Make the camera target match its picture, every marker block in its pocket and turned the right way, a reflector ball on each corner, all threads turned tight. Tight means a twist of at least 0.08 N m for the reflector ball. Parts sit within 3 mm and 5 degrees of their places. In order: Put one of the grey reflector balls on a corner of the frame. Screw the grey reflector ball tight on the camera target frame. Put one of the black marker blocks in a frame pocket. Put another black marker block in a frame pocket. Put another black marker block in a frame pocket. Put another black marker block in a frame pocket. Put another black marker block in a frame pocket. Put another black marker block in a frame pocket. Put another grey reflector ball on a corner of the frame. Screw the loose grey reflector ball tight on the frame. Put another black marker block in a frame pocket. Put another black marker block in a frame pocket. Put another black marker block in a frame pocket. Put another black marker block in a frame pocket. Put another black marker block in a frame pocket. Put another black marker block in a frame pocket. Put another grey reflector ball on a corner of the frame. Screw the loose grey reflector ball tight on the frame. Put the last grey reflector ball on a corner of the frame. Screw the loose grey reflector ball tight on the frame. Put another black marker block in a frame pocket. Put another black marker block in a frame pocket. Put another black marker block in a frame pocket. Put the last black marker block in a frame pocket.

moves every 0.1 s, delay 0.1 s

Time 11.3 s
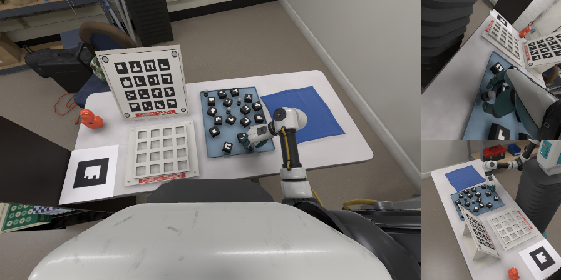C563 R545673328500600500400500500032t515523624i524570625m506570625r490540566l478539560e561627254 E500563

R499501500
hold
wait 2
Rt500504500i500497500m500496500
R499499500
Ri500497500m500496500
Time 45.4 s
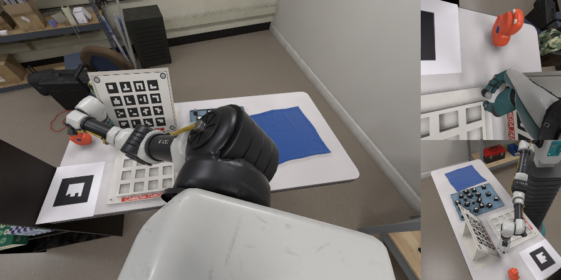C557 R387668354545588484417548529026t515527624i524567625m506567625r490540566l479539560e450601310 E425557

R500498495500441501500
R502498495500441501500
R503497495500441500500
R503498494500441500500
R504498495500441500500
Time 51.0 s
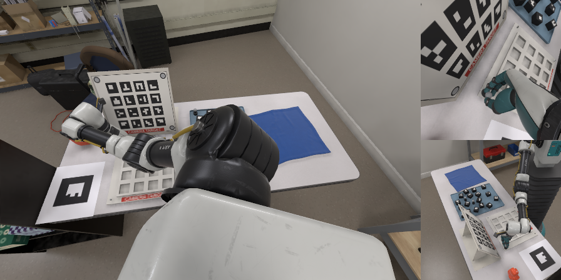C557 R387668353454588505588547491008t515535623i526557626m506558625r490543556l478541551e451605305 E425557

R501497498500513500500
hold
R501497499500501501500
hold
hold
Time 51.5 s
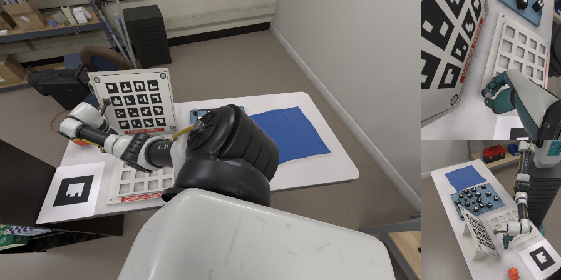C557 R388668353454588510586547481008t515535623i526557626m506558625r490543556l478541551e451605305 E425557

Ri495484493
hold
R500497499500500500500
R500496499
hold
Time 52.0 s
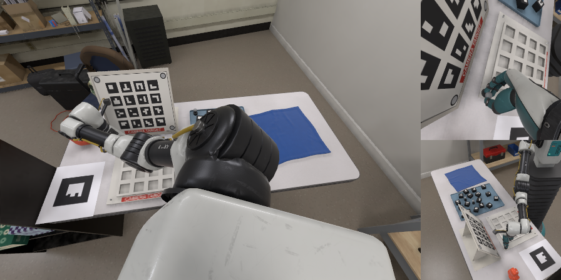C557 R388668353455588510586547481008t515535623i525558626m506558625r490543556l478541551e451604305 E425557

hold
Rt503511496i497492497m500494497
R501496499500501500500t500499500i500499500m500499500
Rt500498500i500502500m500502500
R501497499500500501500t500496500i500503500m500504500
R501497500500493501500t500492500i500509499m500507499r500499502l500499501
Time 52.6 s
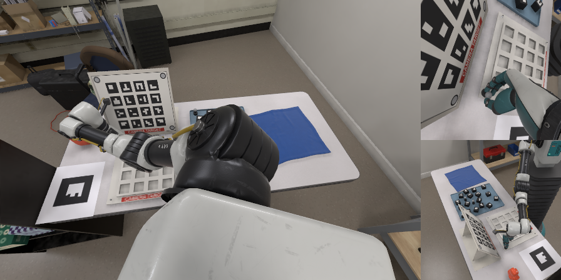C557 R387668353454588510586547480014t515533623i525561626m506561626r490543556l478541551e451604306 E425557

R502497500500483500500t500494501i500508499m500507499r501497503l501497503
R502498501500468500500i499507499m500506500r500498506l501498505
R501499502500456500500i499501499m500502500r500499504
R500499503501447500500i499498500m500499500r500500503l500500503
R499498503501444500500r500500502l500501503
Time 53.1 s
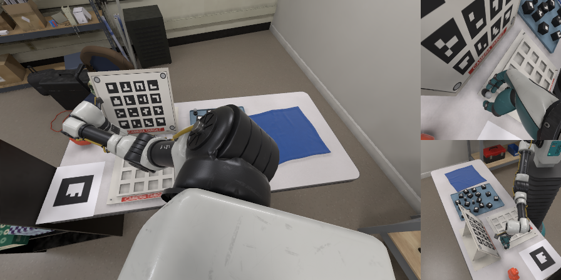C557 R387668354454588488585547522027t515527624i524569625m506568625r490541561l479539556e452606306 E425557

R499498502500442500500r500500502
R498498501500442500500r500500502l500500502
R498498501500442500500r500500502l500500502
R497498500501442500500r500500502
R497498500500442500500r500500502
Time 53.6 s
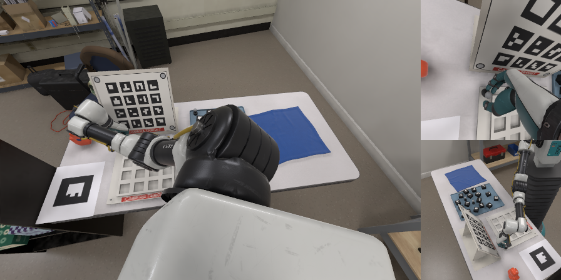C557 R387668354486588455528547584025t515527624i524567625m506567625r490540564l478539559e454607307 E425557

R496498498500442500500
R497498498500444501500
R497498497500449501500
R499498498501461501500
R499498498501474500500
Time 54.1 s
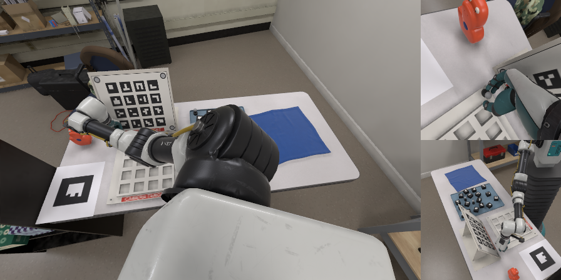C557 R387668354529588463445547569025t515527624i524567625m506567625r490540566l478540560e453604309 E425557

R500498498500487500500
R500498498500495500500
hold
hold
hold
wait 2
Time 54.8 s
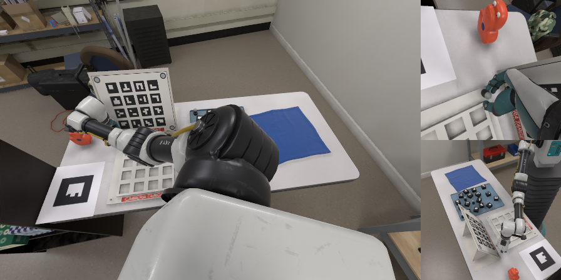C557 R387668354534588467437547562025t515527624i524567625m506567625r490540566l478540560e452603310 E425557

R501498498
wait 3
R501500499t500505500i500495500m500496500
R502501498
R501501498t500505500i500495500m500496500
Rt500505500i500494500m500496500
Rt500504500i500495500m500496500
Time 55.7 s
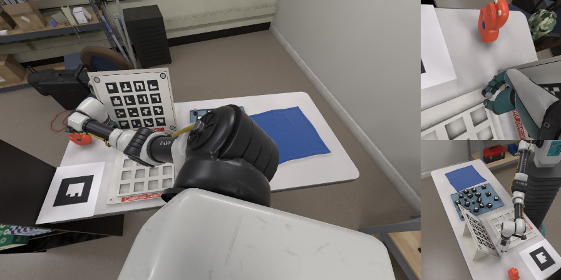C557 R387669354534588467437547562016t515532624i524562626m506563625r490540566l478540560e452604309 E425557

R501498499500501500500t500505500i500494500m500496500
R502498499500508500500t500500499i499499499m500495500
R502498500500517500500t501510497i498495498m500497498r500500499l501500499
R504498500500531500500t502519493i498490496m500493496r500500497l501500498
R504498500500544500500t503523491i498488496m500491495l501500497
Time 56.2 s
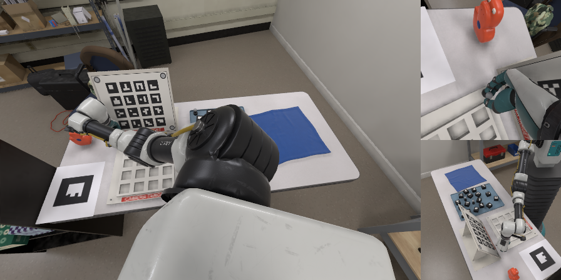C557 R387669354528588462448547571010t515534624i524558625m506559625r490540565l479540559e453605309 E425557

R505498500501554500500t503522492r500500497
R505497500500558500500r500500497l500500498
R505498499500559500500t503517494i497491496m499492496r500500497l500500498
R505498498500559500500r500500497l500500498
R505498497500555499500r500500497l501501498
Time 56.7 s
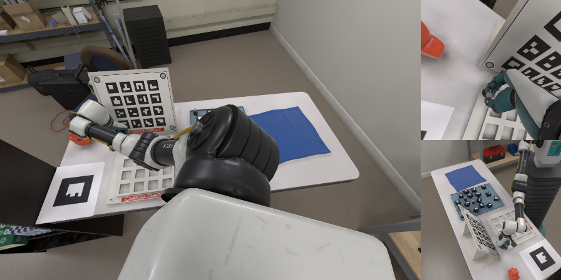C557 R387669354490588454517547586008t515535624i525558626m506560625r490540561l479540556e455607308 E425557

R505498497500550499500i498490497m500493497l500501498
R504497497500542500500t503518494i498489497m500492497r500501498l500501498
R504497496500536500500t505520492i498488496m500491496r500501498l500500498
R503498496500533500500t506523491i497487495m500489495l500501498
R503498496499532499500t507524490r499501499
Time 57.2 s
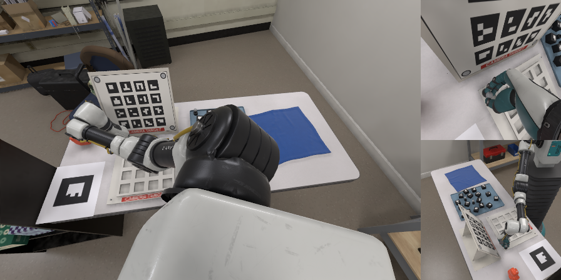C557 R388669354460588475575547547008t512536624i525557626m506559625r490541558l479541553e454607306 E425557

R503498496499532500500r499501499
R503498496500532500500t509523491m499489495
R502498496500531500500
R502497496500529500500
R502497496499522500500t512523491i496488495r500501499
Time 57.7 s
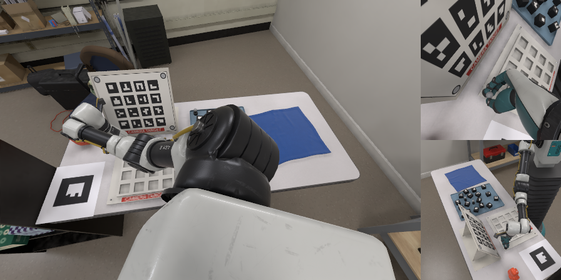C557 R387669353453588502588547497006t510537623i525556625m505559624r490542556l478542551e452605305 E425557

R502498496499515500500
hold
R501497498500500500500t515522491i496487494m500488495
hold
Rt517522491
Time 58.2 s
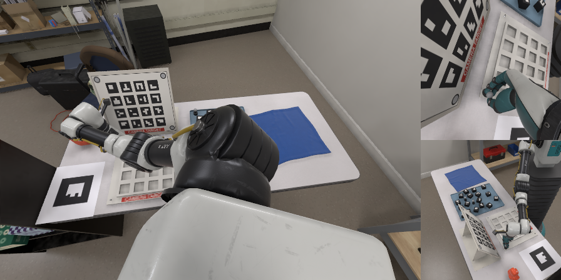C557 R387669353454588510586547482005t508538623i524556625m505559624r490543556l478542551e451604305 E425557

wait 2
Rt515522491
Rt509510497i498494498m500494498
Rt500499500i500501500m500501500
R502496498t500497500i500503500m500502500
R501495498t501496500i500504500m500504500
R501492499t503488500i501511499m500512500r500499502l500499502
R500487499t505488501i500513499r500499503l501498503
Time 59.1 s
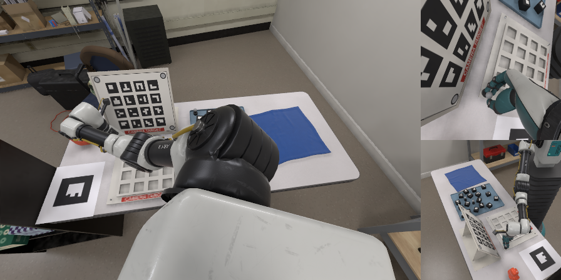C557 R387668353454588509587547483013t509534623i525561626m505563625r490543556l478542551e451604306 E425557

R501479499t505491501i499512499m501505500r500498507l501498505
R501474499i498504500l500499503
R501476499i499499500r500499503
R500483499t501500500r500500502l500500502
R500491499r500500502
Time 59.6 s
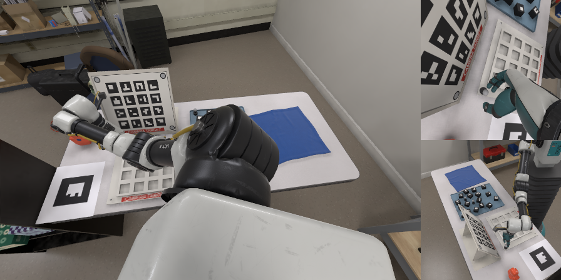C557 R387659354454588509587547483033t514523624i524572625m506570625r490540562l478540556e452605306 E425557

hold
Rr500500502l500500502
Rr500500502
hold
Rl501500501
hold
Rt500496501i499505502m500497498
Rt500486502i497516502m499484487
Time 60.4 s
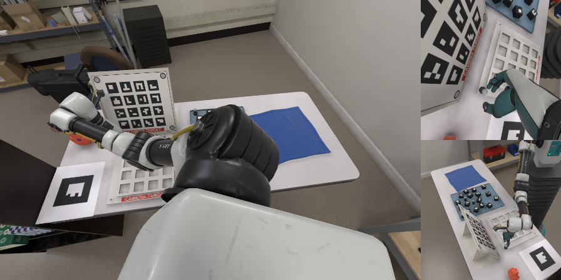C557 R387658354454588509587547483032t514523624i524571625m506570625r490540566l479539559e452605307 E425557

Rt501475501i495524501m499474468
Rt501471499i493528497m500478458
Rt501477497m501489468
Ri496511497m501498483
Rm500499494
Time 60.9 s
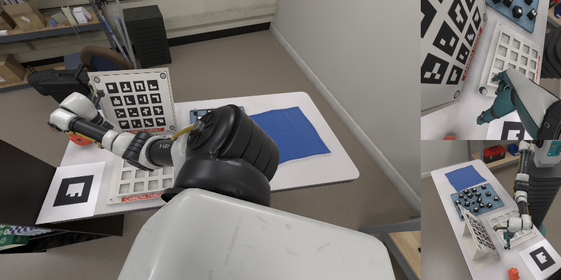C557 R387658354454588509587547483068t515491624i516604624m506543581r490540566l479539559e452605307 E425557

Rm500501495
R501498499500499501500t500510501i500494502
R503498500499496503500t500517501i500488502
R509499503498492505500
R523501508498484506500t500513500i500488500
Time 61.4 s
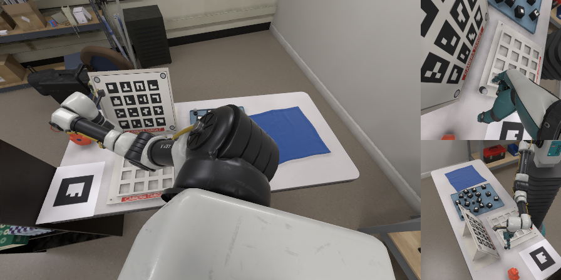C557 R388658354451587505586550487052t515503624i515595626m506544574r490540566l479539559e455607308 E425557

R539503512499476506500t500513500i500490499
R556504512503471503500t500508500i500489500
R567504509506469499500t500503500
R573503505509469494500t500510499i500492500m500500499r500500499l500500499
R572500501510470491500t500503500i500496500m500499500r500499500l500499500
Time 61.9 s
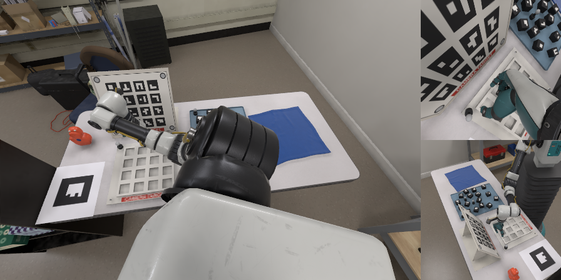C557 R412660358450586487582552525035t515513624i515582626m506544574r490540566l479539559e478618314 E425557

R572497498511471488500t500505500i500494500r500500499
R572494497511470486500t501515498i502481497m500500498r500500498l500500498
R570492496510469484500t500498500i500499500m500501500r500501500l500501500
R567491496509468481500r500500501l500500501
R564491498508466479500t499490501
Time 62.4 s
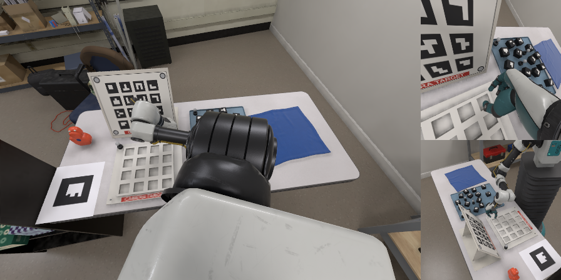C557 R449659358479597485564526572019t516523624i516571625m506544573r490540565l478539558e515619320 E425557

R560492504507464476500m500500501
R552497517505463474500
R543503533503465474500
R531508552501472477500
R521511564500481483500
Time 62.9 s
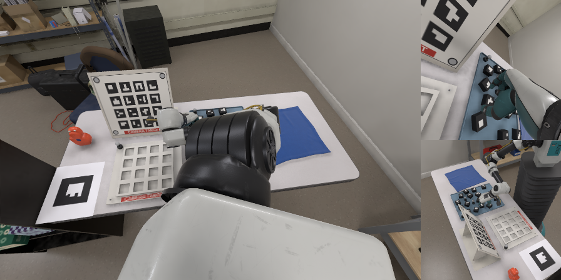C557 R477658367526596495515501599030t515516624i515577625m506544575r490540566l478539560e539601331 E425557

R513509565500490489500
R509506558500496494500
R505509542
R503514527
R501517511
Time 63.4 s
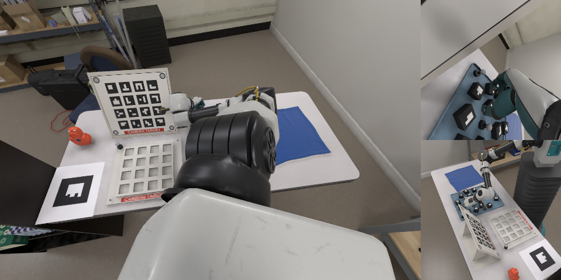C557 R484664395541591499501501600030t515516624i515577625m506544575r490540566l478539560e535593339 E425557

R500514502
R499508498
hold
hold
R499499499
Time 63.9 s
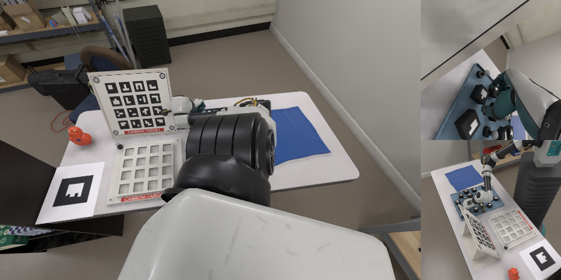C557 R484668396540592499502500600030t515516624i515577625m506544575r490540566l478539560e534599336 E425557

hold
R498499499
R497500500
R497503500
R498507500
R499510499
